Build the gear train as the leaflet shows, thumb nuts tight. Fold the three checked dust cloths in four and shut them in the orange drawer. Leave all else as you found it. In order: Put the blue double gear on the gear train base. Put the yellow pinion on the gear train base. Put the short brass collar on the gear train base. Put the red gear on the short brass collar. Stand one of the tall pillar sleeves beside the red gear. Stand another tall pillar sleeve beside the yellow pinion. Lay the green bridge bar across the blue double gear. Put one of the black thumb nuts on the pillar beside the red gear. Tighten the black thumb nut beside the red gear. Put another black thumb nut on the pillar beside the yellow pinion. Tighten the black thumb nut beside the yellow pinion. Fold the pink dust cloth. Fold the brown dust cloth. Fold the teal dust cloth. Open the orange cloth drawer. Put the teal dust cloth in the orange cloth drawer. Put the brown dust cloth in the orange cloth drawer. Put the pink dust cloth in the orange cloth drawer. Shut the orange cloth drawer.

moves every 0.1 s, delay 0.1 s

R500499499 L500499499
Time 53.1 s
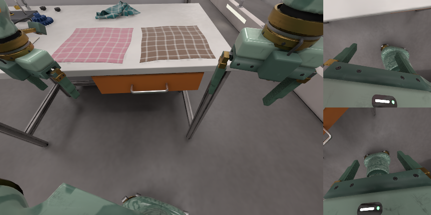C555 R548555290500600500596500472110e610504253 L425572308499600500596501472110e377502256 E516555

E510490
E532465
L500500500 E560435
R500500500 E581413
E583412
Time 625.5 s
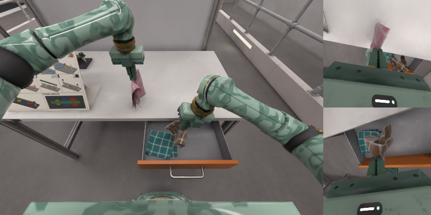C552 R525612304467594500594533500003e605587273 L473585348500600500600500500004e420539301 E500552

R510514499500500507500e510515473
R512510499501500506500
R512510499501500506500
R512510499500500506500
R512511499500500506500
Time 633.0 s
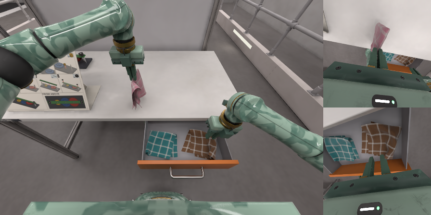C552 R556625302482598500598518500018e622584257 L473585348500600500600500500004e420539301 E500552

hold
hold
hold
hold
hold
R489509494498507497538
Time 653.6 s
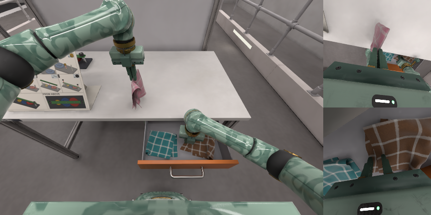C552 R540655308506600499598494479025e596599266 L473585349500600500600500500004e420539301 E500552

hold
R501503499500500500497
hold
R501503499500500499497
hold
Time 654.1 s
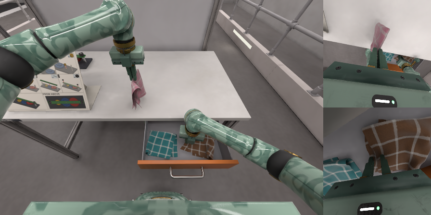C552 R540655308505600499598495479017e596599266 L473585349500600500600500500004e420539301 E500552

R500503500499500499497
hold
R501503499500500500497
hold
R501503499500501500497
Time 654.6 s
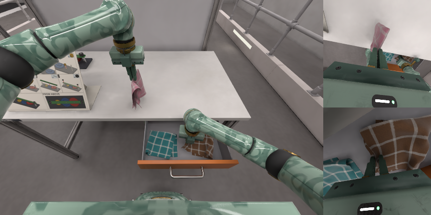C552 R540655308506600499598494479012e596599267 L473585349500600500600500500004e420539301 E500552

hold
R500503499500500500497
hold
hold
hold
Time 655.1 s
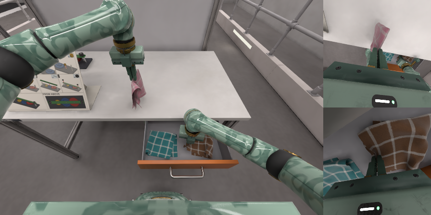C552 R540655308506600499597494479004e596599267 L473585349500600500600500500004e420539301 E500552

hold
R500503499500500500507
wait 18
R500503499499500500490
hold
R500503499500500500500
hold
hold
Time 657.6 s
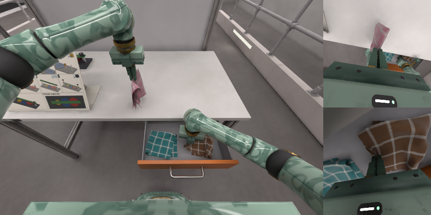C552 R540655308506600499597493478004e596599267 L473585349500600500600500500004e420539301 E500552

R501496498
R501490498
R501485499500500501500
R502483499
R505483498500499501500e508496500
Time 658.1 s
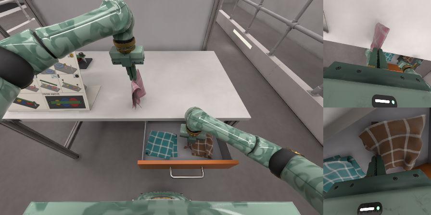C552 R541650308505600499598494479004e598597268 L473585348500600500600500500004e420539301 E500552

R507484498500498502500
R508484498500498503500
R509483498500498503500
R508484497500498503500
R509485498500499502500
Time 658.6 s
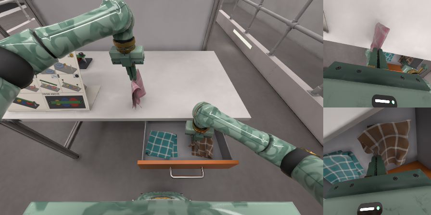C552 R545641306501600500598499482004e605594266 L473585348500600500600500500004e420539301 E500552

R510487498
R511489498
R512490498
R512491498
R512491498
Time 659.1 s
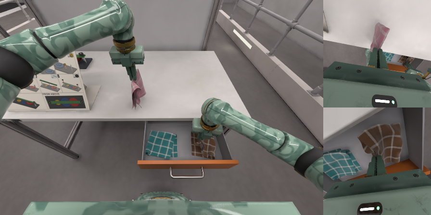C552 R551635305500600500598500482004e611589266 L473585348500600500600500500004e420539301 E500552

R511491498
R507494499
hold
hold
hold
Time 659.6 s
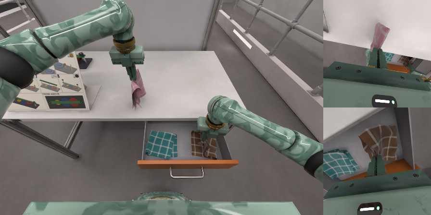C552 R554633305500600500598500482004e614587265 L473585348500600500600500500004e420539301 E500552

hold
hold
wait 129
R503494501500498501500
R506489503500496501500
R508487504500495500500
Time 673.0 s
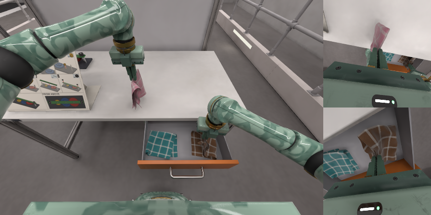C552 R554632306499600500599501484004e615586265 L473585348500600500600500500004e420539301 E500552

R509488504501495500500
R509493502500497500500e505497496
R511498500
R511501500
R511501500
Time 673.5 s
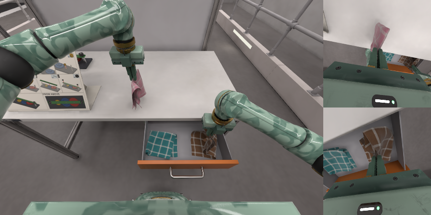C552 R559628307499600500599501490004e618584263 L473585349500600500600500500004e420539301 E500552

R511501500
R511502500
R506505500
R500508499
R497510498
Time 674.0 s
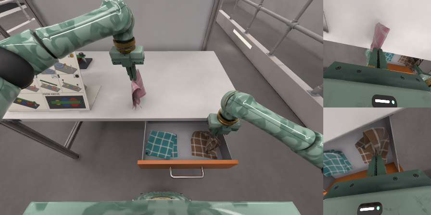C552 R564630307499600500599501489004e619584261 L473585349500600500600500500004e420539301 E500552

R497510498
hold
R500502499
hold
hold
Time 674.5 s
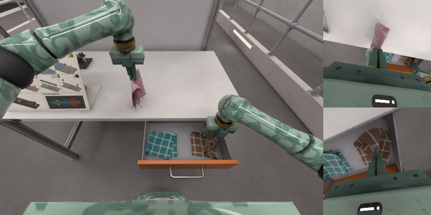C552 R563634307499600500599501489004e619585260 L473585349500600500600500500004e420539301 E500552

hold
hold
hold
hold
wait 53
R496501500500499497500
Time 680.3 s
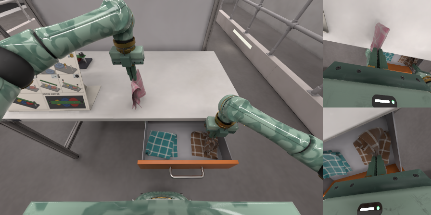C552 R563634307499600500599501489004e619585260 L473586349500600500600500500004e420539301 E500552

R492502500500499494500
R490502500500499493500
R490502500501499494500
R490502500501499494500
R491502500500499493500
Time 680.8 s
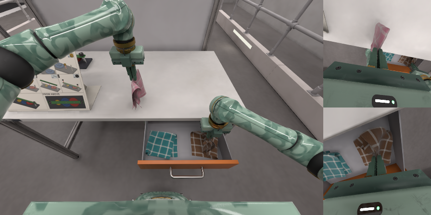C552 R559635307509600500599491491004e613587266 L473586349500600500600500500004e420539301 E500552

R490504500500499493500
R490507500500499493500
R490509499500499494500
R489509499500499494500
R489509500500499494500
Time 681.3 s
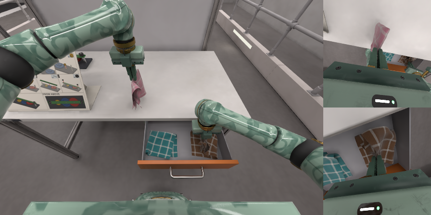C552 R554639307521598500597479492003e605589272 L473585349500600500600500500004e420539301 E500552

R490509500500499494500
R491509499e486508503
R493509499e490509498
R494510499e492509497
R494510499e492507498
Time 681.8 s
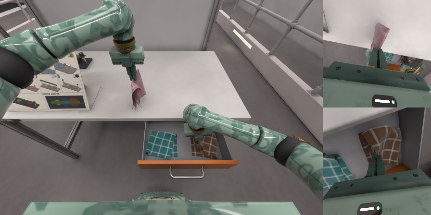C552 R549644307527596500596473493003e599592274 L473585348500600500600500500004e420539301 E500552

R493510500e492507498
R494508500e492506498
R497505499
hold
R500500499500500499500
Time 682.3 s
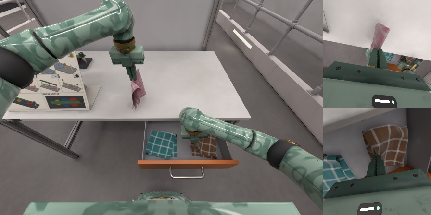C552 R547648307527596500596473493003e596595273 L473585348500600500600500500004e420539301 E500552

hold
hold
hold
hold
R500502499500499496500
R500505498499498491500
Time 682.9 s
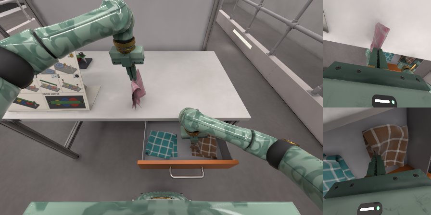C552 R547648307528596500596472493003e595595273 L473585348500600500600500500004e420539301 E500552

R499507497499498488500e485495514
R499506497500498489500e486492516
R501503498500498493500e492493511
hold
hold
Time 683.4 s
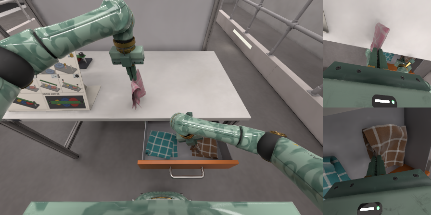C552 R547651306544590500590456497003e590592279 L473585348500600500600500500004e420539301 E500552

hold
hold
hold
hold
R500500499500500500520
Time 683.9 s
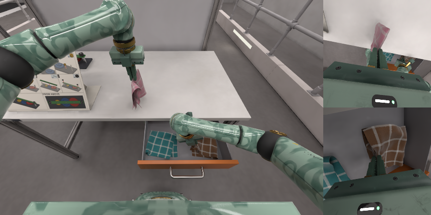C552 R547651306543590500590457497003e590592279 L473585348500600500600500500004e420539301 E500552

hold
R500499500
R500499500
hold
R497498499
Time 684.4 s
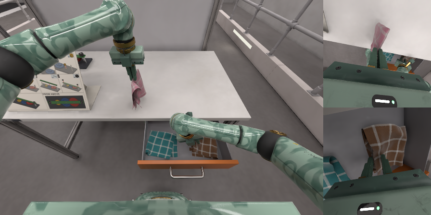C552 R547651306543590500590457497023e590592279 L473585348500600500600500500004e420539301 E500552

R494496499e495494508
R492495500e494491511
R491494500e494491511
R492494500e494492510
R492494500500501500500e495491510
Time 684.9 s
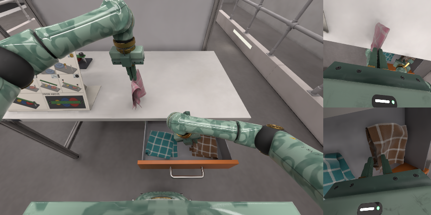C552 R543648305544590500590457497023e587588283 L473585348500600500600500500004e420539301 E500552

R491489499500502504500e501488509
R489483498500502509500e508488506
R488479498501502512500
R489480498501503511500
R492487499500502507500
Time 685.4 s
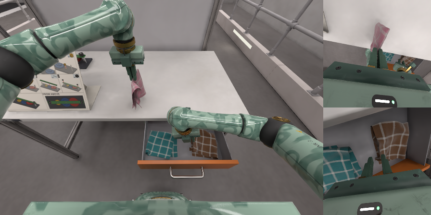C552 R537640305530595500595470493023e591583286 L473585348500600500600500500004e420539301 E500552

hold
R499499499500500501500
hold
hold
hold
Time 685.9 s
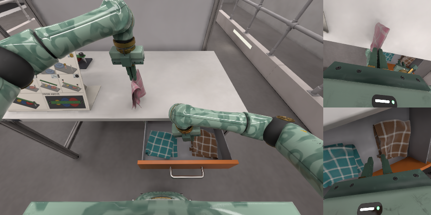C552 R536639305528596500596473493023e591583286 L473585348500600500600500500004e420539301 E500552

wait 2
R510485501500499505500 L507498492500500499500
R520470503499498510500 L513497485500500498500
R526462504499497513500e542484485 L516496481500500498500
R525462504500497513500e540485482 L516497481499500497500
R524463503500497512500e538484481 L515497482
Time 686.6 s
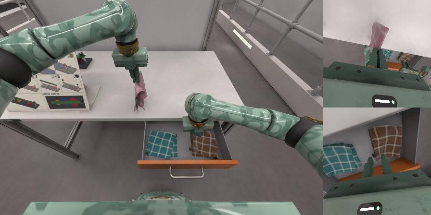C552 R545625306511599500599489496023e607577281 L479585342503600500600497500004e419538300 E500552

R525465503499497511500e534483481 L516497481499500497500
R528474505499498507500 L521499476500501497500
R532485506 L526503470500501497500
R533492506 L528505467500500497500
R533493506 L528505467499500497500e509505503
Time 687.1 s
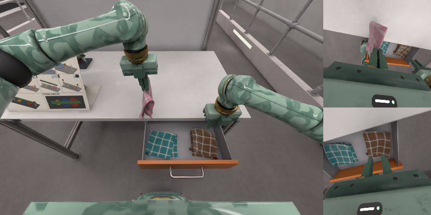C552 R560614309500600500600500499023e621569271 L491585329508600500600492499004e421538301 E500552

R533492507500500500500 L528504466499500497500e510506503
R534492507 L529504466499500497500
R534492507 L529504467500500497500
R532493506 L529506469500500497500
R524494505 L531512478500500496500
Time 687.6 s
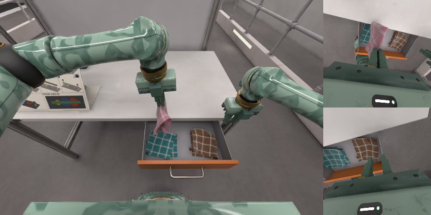C552 R577610313500600500600500500023e629564263 L506588312513599500599487500004e428540303 E500552

R516497503 L535519487499500496500
R512498503 L536522492499500496500e528525502
R512498503 L537523493500500495500e528525501
R512498502 L537523493501500495500e528523499
R511498502 L537522493501500496500e528522497
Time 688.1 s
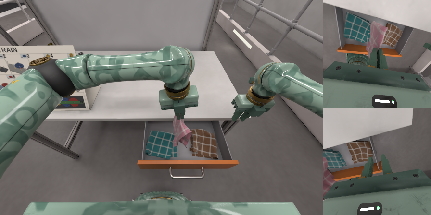C552 R585608315500600500600500500023e632562260 L525599306519598499598481500004e443550304 E500552

R512498502 L536522493501500496500
R511498502 L534521494500500496500
R507499501 L522514496500500497500
hold
hold
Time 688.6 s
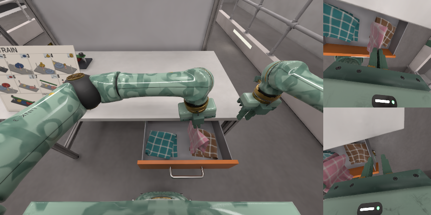C552 R589608316500600500600500500023e633561258 L539607304524597499597476499004e453558302 E500552

hold
hold
hold
hold
hold
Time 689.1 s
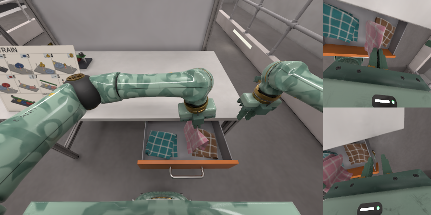C552 R589608316500600500600500499023e633561258 L538607304524597499597476499004e453558302 E500552

hold
hold
hold
hold
hold
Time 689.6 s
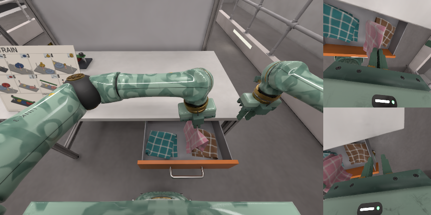C552 R589608316500600500600500499023e633561258 L538607304524597499597476499004e453558302 E500552

hold
hold
hold
hold
hold
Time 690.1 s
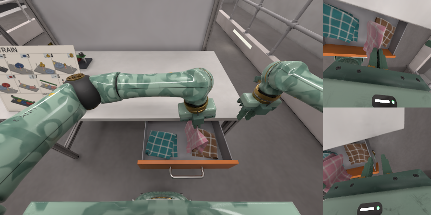C552 R589608316500600500600500499023e633561258 L538607304524597499597476499004e453558302 E500552

hold
hold
hold
hold
hold
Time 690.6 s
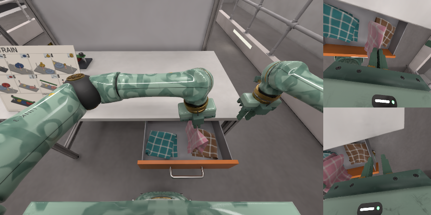C552 R589608316500600500600500499023e633561258 L538607304524597499597476499004e453558302 E500552

hold
hold
hold
hold
hold
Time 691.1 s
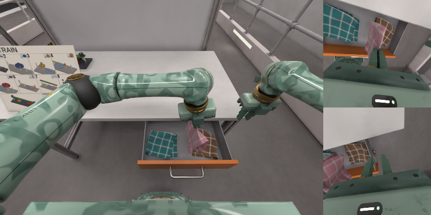C552 R589608316500600500600500499023e633561258 L538607304524597499597476499004e453558302 E500552

hold
hold
hold
hold
hold
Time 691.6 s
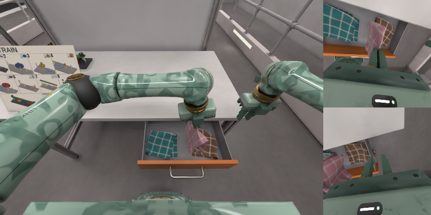C552 R589608316500600500600500499023e633561258 L538607304524597499597476499004e453558302 E500552

hold
hold
hold
hold
hold
L503509502500500495500
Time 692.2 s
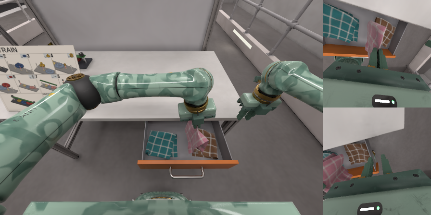C552 R589608316500600500600500499023e633561258 L538607304524597499597476499004e453558302 E500552

L507519503501499490500
L508524504501499487500
L506522504501499487500
L501518502500500490500
L497514501500500492500
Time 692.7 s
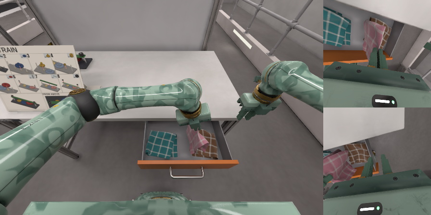C552 R589608316500600500600500499023e633561258 L541617305540592500592460500004e447572298 E500552

L494512500500500493500
L493512500500500493500
L492512500500500493500
L492511500500500494500
L491509500500500495500
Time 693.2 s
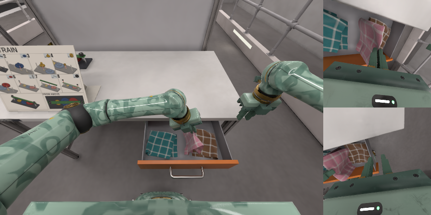C552 R589608316500600500600500499023e633561258 L538624306551586500586449500004e438580293 E500552

L489507500501500496500
L488507500500499497500
L488506499500500497500
L488506499500500497500
L488506500500500497500
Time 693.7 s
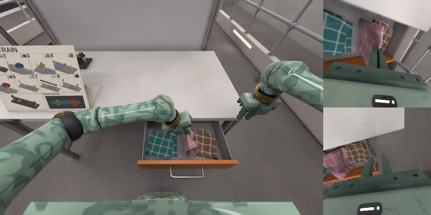C552 R589608316500600500600500499023e633561258 L533628305557582500582443500004e430584289 E500552

L488506500500500497500
L488506500500500497500
L486506501500500498500
L484506500
L483506500
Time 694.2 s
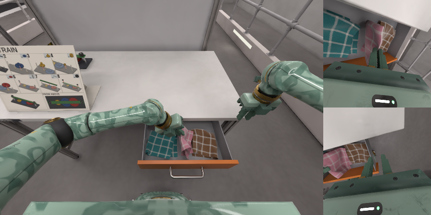C552 R589608316500600500600500499023e633561258 L526631306560580500580440500004e422586285 E500552

L483506499
L483506499
L484506500
L490504500
hold
